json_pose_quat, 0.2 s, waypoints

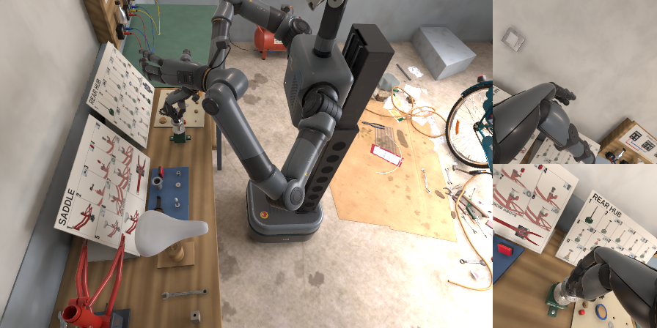R 576 13 945, -1 7 -100, 99 -14 -2, 3, tips 15 44 122, 24 51 122, 6 76 125, -14 64 122. L 548 171 1321, 39 -91 -16, -92 -38 -8, 96, tips 17 13 122, 29 -106 123, 6 -107 125, -18 -107 121. Base. Camera 405 876 1754, -9 -60 -79, -100 7 7
{"right": {"position": [0.576, 0.013, 0.945], "rotation": [0.032, -0.753, -0.657, -0.018], "gripper": 0.003, "thumb": [0.015, 0.044, 0.122], "index": [0.024, 0.051, 0.122], "middle": [0.006, 0.076, 0.125], "ring": [-0.014, 0.064, 0.122]}, "left": {"position": [0.548, 0.171, 1.321], "rotation": [0.334, 0.616, -0.447, 0.556], "gripper": 0.096, "thumb": [0.017, 0.013, 0.122], "index": [0.029, -0.106, 0.123], "middle": [0.006, -0.107, 0.125], "ring": [-0.018, -0.107, 0.121]}, "base": [0.000, 0.000, 0.000]}

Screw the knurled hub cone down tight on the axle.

{"right": {"position": [0.578, 0.008, 0.946], "rotation": [0.032, -0.770, -0.637, -0.019], "gripper": 0.000, "thumb": [0.022, 0.072, 0.107], "index": [0.023, 0.041, 0.117], "middle": [0.006, 0.063, 0.121], "ring": [-0.014, 0.062, 0.121]}, "left": {"position": [0.548, 0.169, 1.321], "rotation": [0.334, 0.617, -0.447, 0.555]}}
